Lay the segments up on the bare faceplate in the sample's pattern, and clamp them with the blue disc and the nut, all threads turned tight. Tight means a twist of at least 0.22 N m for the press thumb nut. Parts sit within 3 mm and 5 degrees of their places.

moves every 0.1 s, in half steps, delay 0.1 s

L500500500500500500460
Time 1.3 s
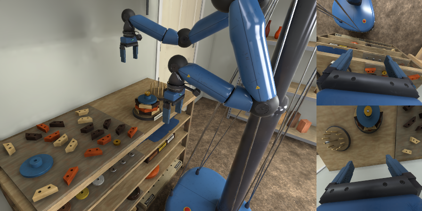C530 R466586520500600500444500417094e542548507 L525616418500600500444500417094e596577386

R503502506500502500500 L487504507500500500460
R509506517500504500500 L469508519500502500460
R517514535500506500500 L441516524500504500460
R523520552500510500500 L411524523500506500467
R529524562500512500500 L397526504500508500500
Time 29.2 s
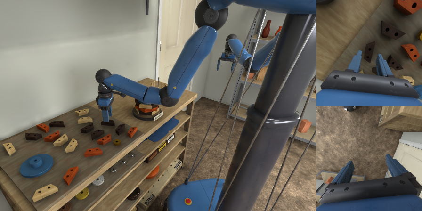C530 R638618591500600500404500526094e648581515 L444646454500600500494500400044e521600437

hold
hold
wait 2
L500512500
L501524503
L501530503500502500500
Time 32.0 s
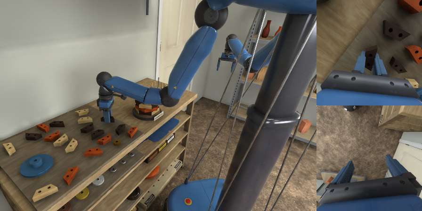C530 R638618591500600500404500526094e648581515 L445646457500600500493500400025e521600438

L515456587501504498500
L520476608500504500500
L519486616500504500500
L519486616501504498500
L523486614501504498500
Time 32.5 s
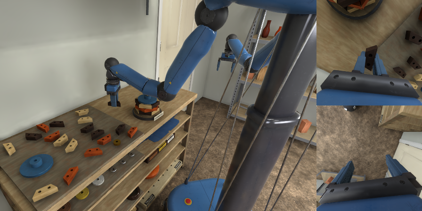C530 R638618591500600500404500526094e648581515 L450639486501600499489499401025e518597448

L530486613502506501500
L537484610
L545484608500504500500
L557486603501506498500
L568488596
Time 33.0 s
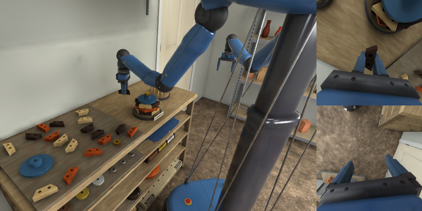C530 R638618591500600500404500526094e648581515 L462635517500600499484499401025e518593463

L580488582502504501500
L591488570502506501500
L600492559
L605494550501504498500
L607496547501504498500
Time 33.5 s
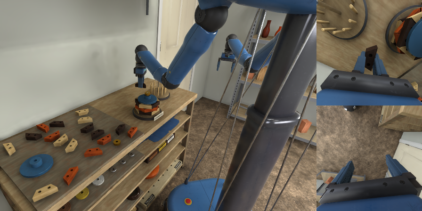C530 R638618591500600500404500526094e648581515 L488633536500600500480500402025e528593469

L605498546501504498500
L589502538498504499500
L567506528
L535506515501502498500
L510502503
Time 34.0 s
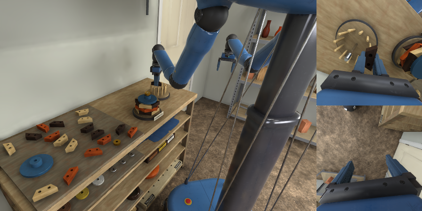C530 R638618591500600500404500526094e648581515 L509634545500600500477500403025e536594472

hold
hold
hold
hold
hold
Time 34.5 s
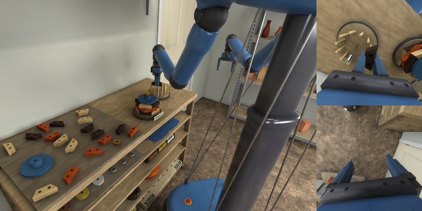C530 R638618591500600500404500526094e648581515 L509634545501600500477500403025e536594472

L495502497500504500500
L491506495500506500500
L493508496500504500500
L497510498
L500510500
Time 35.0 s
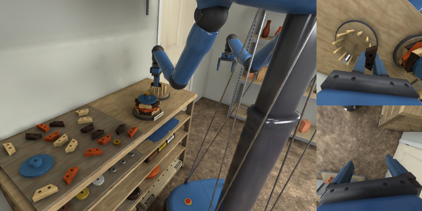C530 R638618591500600500404500526094e648581515 L508635544501600500474500403025e535594471

L500512500
L500514500
L500520500
L501532498503500499500
L499544497505500498500
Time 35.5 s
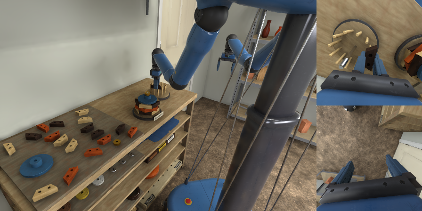C530 R638618591500600500404500526094e648581515 L508641544501600500474500403025e536595470

L498548499
L499546497
L499536497502500501500
L501524498
L501512498
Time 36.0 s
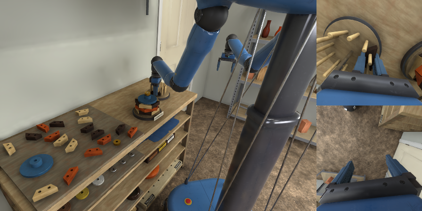C530 R638618591500600500404500526094e648581515 L508652544501600503474503403025e536596468

hold
hold
hold
L499502497500500500517
hold
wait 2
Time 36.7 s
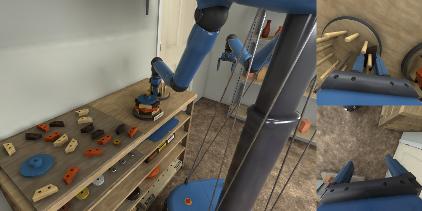C530 R638618591500600500404500526094e648581515 L508653544501600503474503403042e536596468

hold
hold
L500486500
L500462500497500501500
L498438499
L497420496496500500500
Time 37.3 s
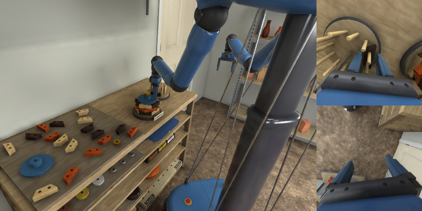C530 R638618591500600500404500526094e648581515 L508647544501600502474502403042e536596469

L476430482496496500500
L438460460497490501500
L409484442497484501503
L398496436500482500500
L398502433500484500500
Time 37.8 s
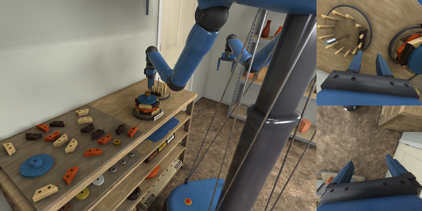C530 R638618591500600500404500526094e648581515 L493635534500600500483500401042e529595466

L402504429500484500500
L406506426499482502503
L409508421499482502500
L411510418499482502500
L414512417499484502500
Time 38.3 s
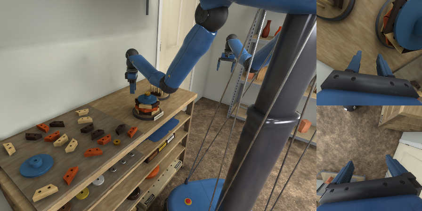C530 R638618591500600500404500526094e648581515 L463637511501600500502500400045e520595458

L416512413500484500500
L418512413500482500500
L417512414499482502500
L418512413499484502500
L419514411499484502500
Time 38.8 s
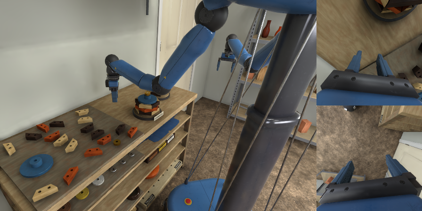C530 R638618591500600500404500526094e648581515 L439641487501600500518500402045e509593451

L419514411499482502500
L418512413499482502500
L420512414499484502500
L428512420499486502500
L441512434499488502500
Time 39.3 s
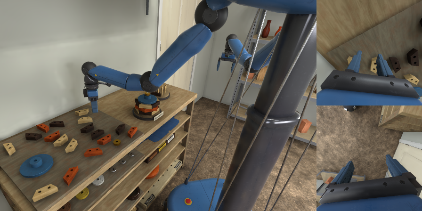C530 R638618591500600500404500526094e648581515 L417645463500600500533500406045e495584444

L461508460500492500500
L484502484
hold
hold
hold
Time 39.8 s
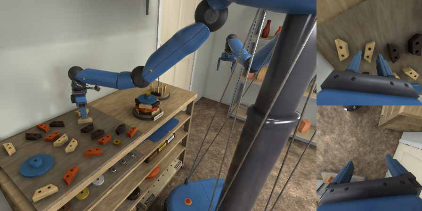C530 R638618591500600500404500526094e648581515 L412646458500600500537500407045e490581442

hold
hold
hold
L500512500
L499526502
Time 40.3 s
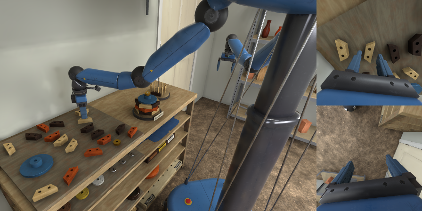C530 R638618591500600500404500526094e648581515 L412646458500600500537500407045e490581442

L499532502
L499530502501500503500
L500526500
L502522501
L500512500
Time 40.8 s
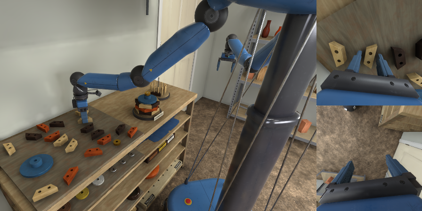C530 R638618591500600500404500526094e648581515 L412655458499600500537500407045e489580443

hold
hold
L500500500500500500460
L501500498500500500460
L500498500500500500460
hold
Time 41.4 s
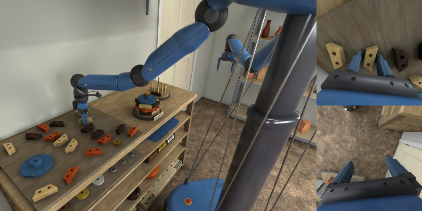C530 R638618591500600500404500526094e648581515 L412655458499600500537500407042e489580443

L500500500500500500460
hold
hold
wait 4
L500474500
L506450506
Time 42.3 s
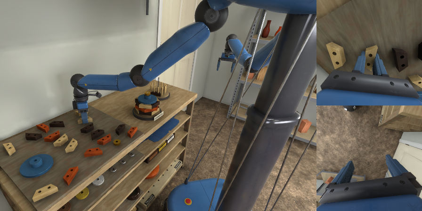C530 R638618591500600500404500526094e648581515 L412653458499600500537500407025e489580443

L531448531500496500500
L558456560501492498500
L574468581499490497500
L582478590498490499500
L584484591500490500500
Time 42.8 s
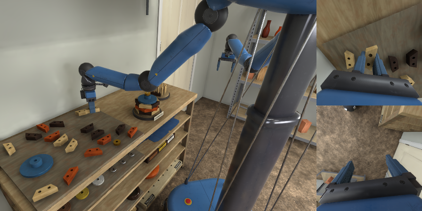C530 R638618591500600500404500526094e648581515 L427642475499600500543500410025e502589448

L583484588501490498500
L583484588501490498500
L582484590501490498500
L583484588501490498500
L585484589500490500500
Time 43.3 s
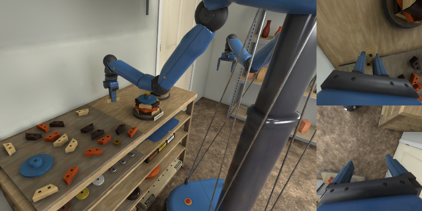C530 R638618591500600500404500526094e648581515 L448638497499600500551500414025e515594455

L586484588500490500500
L587484586501490498500
L589486582501490498500
L592488577500490500500
L596490570500490500500
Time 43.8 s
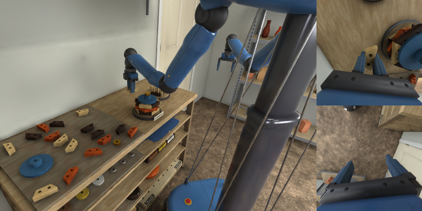C530 R638618591500600500404500526094e648581515 L476634523499600499560500420025e525595463

L601494566503490499500
L605498562503490499500
L607498558501490498500
L607498558501490498500
L603500558500490500500
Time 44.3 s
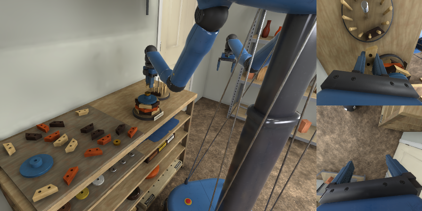C530 R638618591500600500404500526094e648581515 L505633540499600500567500426025e535595469

L587504549500492500500
L567506536501494498500
L536504518
hold
hold
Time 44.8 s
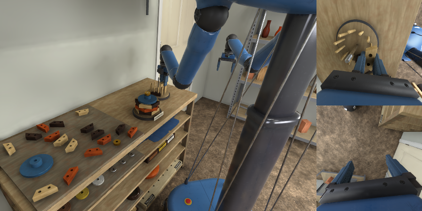C530 R638618591500600500404500526094e648581515 L520634548500600500571500429025e540594473

L498500499
hold
hold
hold
L500506500
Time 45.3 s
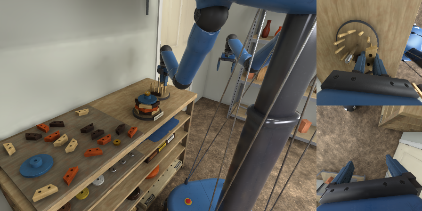C530 R638618591500600500404500526094e648581515 L520634548500600500571500429025e540594473

L498514499
L499514497
L501512498
L500514500
L500524500
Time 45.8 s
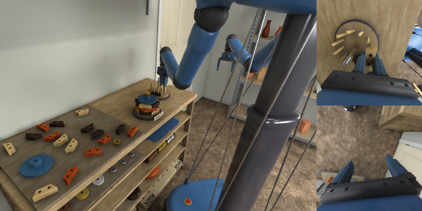C530 R638618591500600500404500526094e648581515 L520637548499600500571500429025e540594472

L500544500503498502500
L501564498504500505500
L501576498501500503500
L496506507498500499500
L495508509498500499500
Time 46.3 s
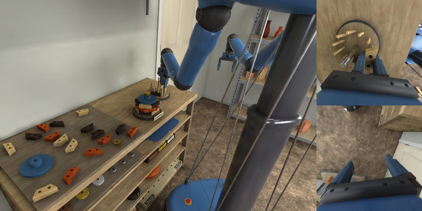C530 R639617589500600501404499526094e648581514 L520638548497600504571506430026e541595471

hold
L496508507
hold
hold
L498504499
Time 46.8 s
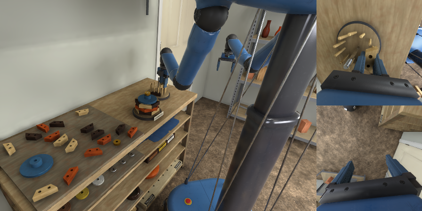C530 R638618591500600500404500526094e648581515 L520638549497600504571505430026e541595471

hold
L500500500498500499500
L503492495496500495500
L504482489495500493500
L503482490497500494500
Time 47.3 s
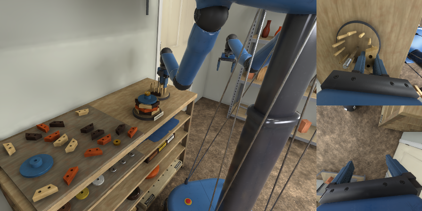C530 R638618591500600500404500526094e648581515 L520637549499600501571501430025e540595472

hold
hold
hold
hold
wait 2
L503504499
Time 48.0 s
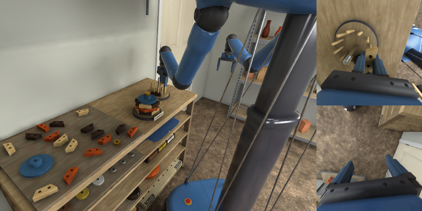C530 R638618591500600500404500526094e648581515 L520636548502600500571499430025e540594472

L503510499502500501500
L503514499
L500514500
L500516500
L501518498
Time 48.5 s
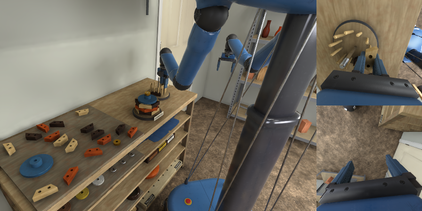C530 R638618591500600500404500526094e648581515 L521639548501600501571500430025e540595471

L501530498503500504500
L501540498504500505500
L501544498
L500540500502500501500
L501534498
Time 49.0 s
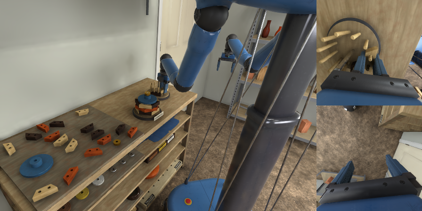C530 R638618591500600500404500526094e648581515 L521651548499600503571503430025e541596469

L501524498
L501512498
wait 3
L501502498500500500517
hold
hold
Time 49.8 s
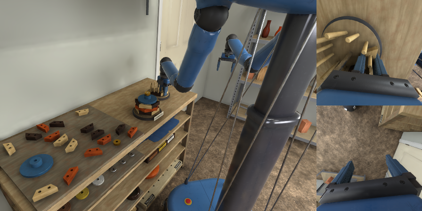C530 R638618591500600500404500526094e648581515 L521653548499600503571503430025e541597468

hold
hold
hold
L502488497
L504464497499500497500
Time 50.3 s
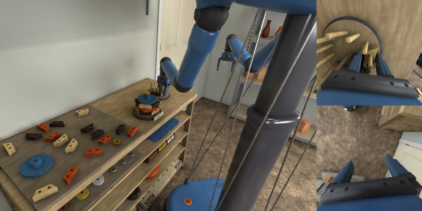C530 R638618591500600500404500526094e648581515 L521651547499600503571503430042e541597468

L501438498499500497500
L499420497497500498500
L476430486497510498500
L435458468498528499500
L405482453498540499500
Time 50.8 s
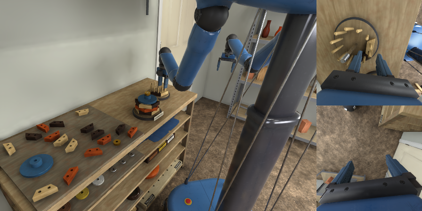C530 R638618591500600500404500526094e648581515 L514635544501600501563501423042e538596469

L393494446498544499500
L389500444500544500500
L389500444500546500500
L394500445499546502500
L396502439499546502500
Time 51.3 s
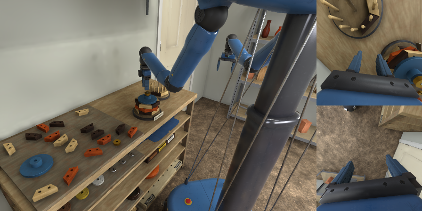C530 R638618591500600500404500526094e648581515 L481635527502600501521500402042e527595465

L401504431499548502500
L410506419499548502500
L419506408499548502500
L429506402501548503500
L437508400502548501500
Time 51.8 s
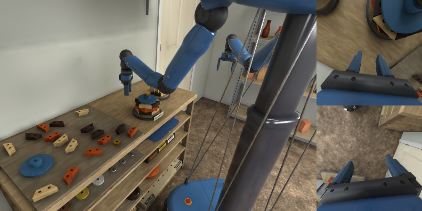C530 R638618591500600500404500526094e648581515 L459637506501600500480500402042e519596456

L443510394500548500500
L446508392499546502500
L449510391499546502500
L453510388499546502500
L454510389499546502500
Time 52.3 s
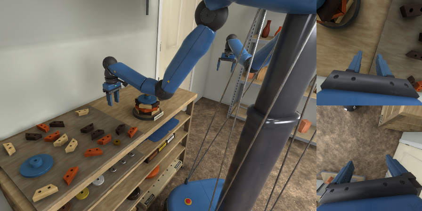C530 R638618591500600500404500526094e648581515 L444639475501600500439501421042e516597445

L454510389499546502500
L453510388499546502500
L454510387497546501500
L455510388498546499500
L454510389500546500500
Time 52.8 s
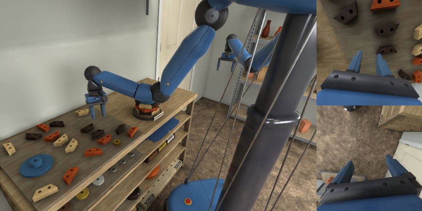C530 R638618591500600500404500526094e648581515 L431643444501600500411501455042e509595435

L453508388499546502500
L453508388499546502500
L454510389499546502500
L458510400499540502500
L466508419500532500500
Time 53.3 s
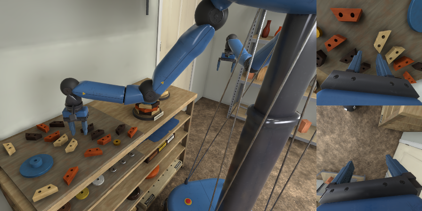C530 R638618591500600500404500526094e648581515 L417646411500600500400500498042e497588423

L477506448500522500500
L491502479499510502500
hold
hold
hold
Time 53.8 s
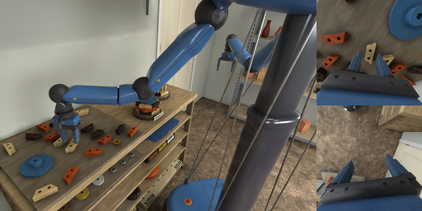C530 R638618591500600500404500526094e648581515 L415646407500600500400500505042e494585420

hold
L498500499
hold
hold
hold
L499512502
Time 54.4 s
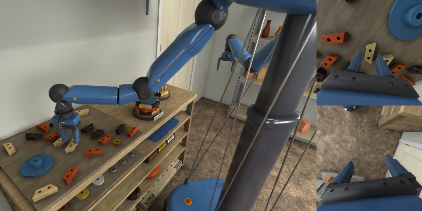C530 R638618591500600500404500526094e648581515 L415646407500600500400500505042e494585420

L498524503
L498528503500502500500
L499530502
L500526500
L500520500
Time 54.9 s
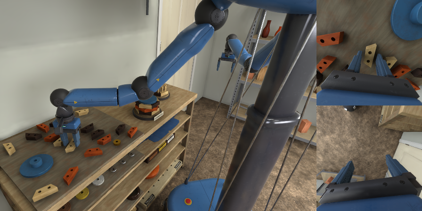C530 R638618591500600500404500526094e648581515 L415654407500600500400500506042e493584420

L500510500
L500502500
hold
L500500500500500500460
L500500500500500500460
L500498500500500500460
hold
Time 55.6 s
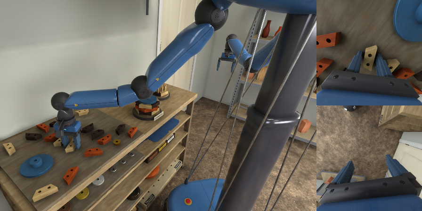C530 R638618591500600500404500526094e648581515 L414655408500600500400500506040e492583420

hold
L500500500500500500467
hold
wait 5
L500474500
L503450506
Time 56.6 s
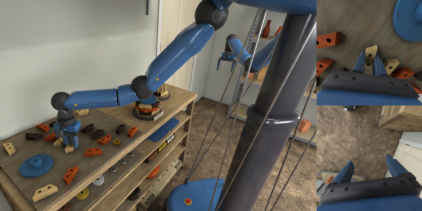C530 R638618591500600500404500526094e648581515 L415655408500600500400500506025e493584420

L520450539500498500500
L536460575501496498500
L545472599500494500500
L551482609500492500500
L552488612501492498500
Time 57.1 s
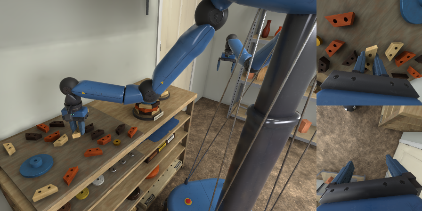C530 R638618591500600500404500526094e648581515 L423643425499600500400499502025e504592429

L552488612501494498500
L553488610501494498500
L552488612501494498500
L550488611501494498500
L552488612501492498500
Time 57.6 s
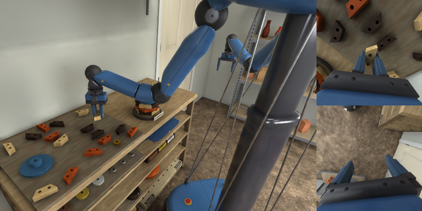C530 R638618591500600500404500526094e648581515 L439640459500600500400500496025e514597439

L552488612500492500500
L552488612500494500500
L553488610503494499500
L553488610503494499500
L554488608501494498500
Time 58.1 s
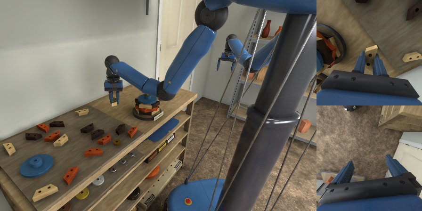C530 R638618591500600500404500526094e648581515 L453636490500600500401500489025e519598449

L556488608500494500500
L559490607500494500500
L560490605501492498500
L564492603503492499500
L568492600502494501500
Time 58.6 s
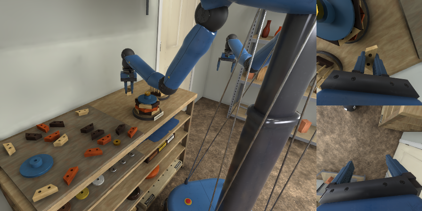C530 R638618591500600500404500526094e648581515 L471634519500600500402500482025e522595462

L572494596500494500500
L575494595501494498500
L578496594503494499500
L575500591502494501500
L563504575500494500500
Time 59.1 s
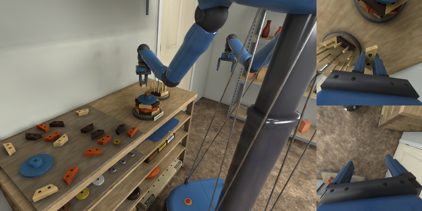C530 R638618591500600500404500526094e648581515 L490633543500600500403500477025e528589476

L547504559501496498500
L526502531
L507500508
hold
hold
